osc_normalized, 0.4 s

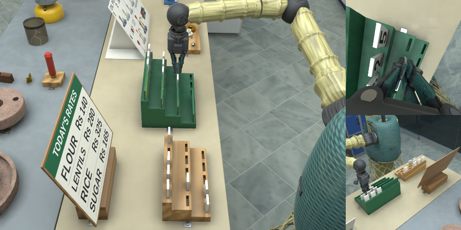R 683 -479 124, -1 -1 -100, -98 -20 1, 6. Camera 459 763 1027, 14 -72 -68, -98 -21 2

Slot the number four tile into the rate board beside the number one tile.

[-0.001, -0.004, -0.115, 0.000, 0.000, 0.000, 1.00]
